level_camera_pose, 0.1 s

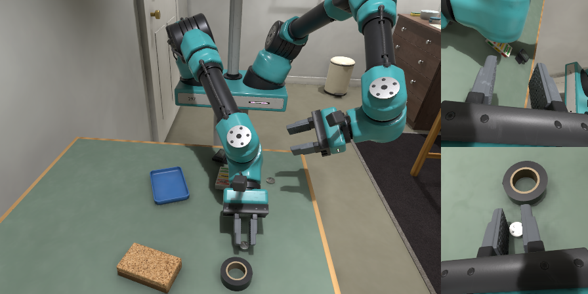R 63 505 413, -2 56 -83, -100 0 2, 19. L 184 368 593, -91 39 16, -9 -54 84, 44. Camera 537, 1 55 83, 100 -2 0
R516626353498556417400500502019 L546592398409539516491446584044

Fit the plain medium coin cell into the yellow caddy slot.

R516620353498556417400499502016
